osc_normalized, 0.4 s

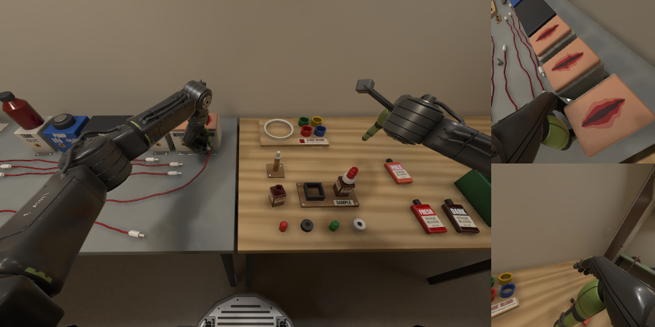R 538 -368 224, 46 -9 -88, 56 -74 36, 96, tips 15 -12 123, 21 106 124, 4 106 125, -13 107 122, -28 104 102. L 628 140 47, 7 -44 -90, 0 -90 44, 8, tips 14 -34 124, 22 -57 127, 10 -58 127, -13 -50 122, -28 -49 109. Base. Head 0 50. Camera 102 -1 574, 64 0 -77, 0 -100 0

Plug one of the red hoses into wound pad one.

[0.000, 0.000, 0.000, 0.000, 0.000, 0.000, -1.00, 0.000, 0.000, 0.000, 0.000, 0.000, 0.000, 0.000, 0.000, 0.000, 0.000, 0.000, 0.000, 0.000, 0.000, 0.000, -0.011, -0.001, -0.006, 0.001, -0.001, 0.000, 1.00, -0.017, 0.082, 0.069, 0.005, -0.068, 0.037, -0.001, -0.043, 0.015, -0.006, -0.050, 0.014, -0.004, -0.025, 0.003, 0.000, 0.000, 0.000, 0.000, 0.000]
